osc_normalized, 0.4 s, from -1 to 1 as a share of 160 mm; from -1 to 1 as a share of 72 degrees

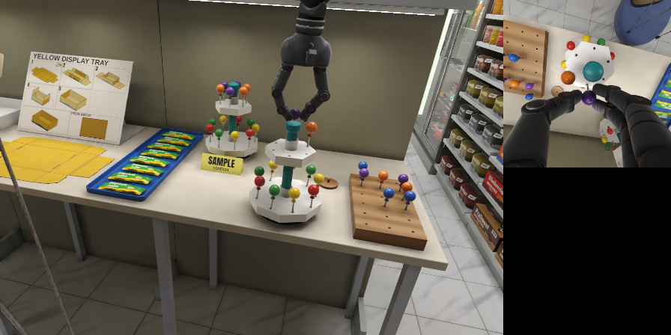R 345 -696 221, 3 2 -100, 25 97 3, 16, tips 0 -19 176, 15 18 177, -15 19 178. Base. Camera -384 -432 464, 87 -19 -46, -19 -98 5

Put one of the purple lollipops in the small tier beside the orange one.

[0.000, 0.000, -0.066, 0.000, 0.000, 0.000, 0.98, 0.000, 0.000, 0.000, 0.000, 0.000, 0.000, 0.000, 0.000, 0.000, 0.000, 0.000, 0.000]
